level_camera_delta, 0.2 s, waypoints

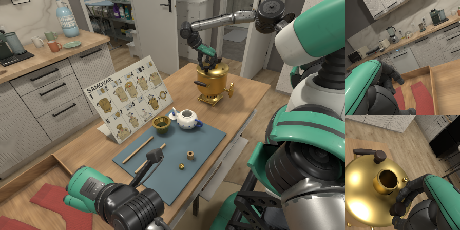R 144 458 893, 0 100 1, 100 0 7, 24, tips 14 28 124, 24 67 125, 6 65 125, -10 43 55, -22 41 51. L -218 419 241, -34 86 37, 83 46 -31, 32, tips 16 -14 124, 15 -79 126, 6 -44 74, -10 -40 66, -21 -39 60. Base. Camera 699, -4 65 76, 100 6 0

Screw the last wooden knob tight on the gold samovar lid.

R500500500500482500504t500498500i500503500m500503500r500498506l501498505 L500501499500501500499t500500500i501500499m500500500r500500499l500501500 B500500500
